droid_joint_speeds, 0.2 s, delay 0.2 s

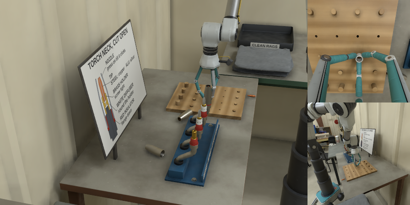R joints 31 90 -87 133 45 -53 29, 253 -409 41, 0 0 -100, 86 50 0, 16, tips 0 -13 199, 13 8 199, -12 8 199. Torso joints 502. Base. Camera 831 1052 869, -20 -86 -48, -97 24 -2

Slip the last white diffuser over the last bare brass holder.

[0.02, 0.04, 0.03, 0.05, 0.05, -0.03, -0.02, 0.99, 0.000, 0.000, 0.000, 0.000, 0.000, 0.000, 0.000, 0.000, 0.000, 0.000, 0.000, 0.000, 0.00]
